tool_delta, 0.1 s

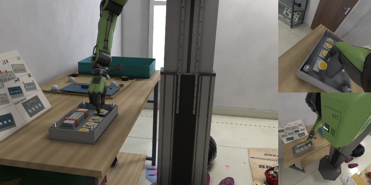R -157 420 1161, 5 100 -4, -20 -3 -98, 19, tips 15 23 124, 15 71 125, 6 45 64, -10 43 56. Base. Camera 461, 0 28 96, 100 -2 0

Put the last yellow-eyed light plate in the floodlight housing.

R501500506499499500485t500508498i501492498m500500500r500500500 B500500500
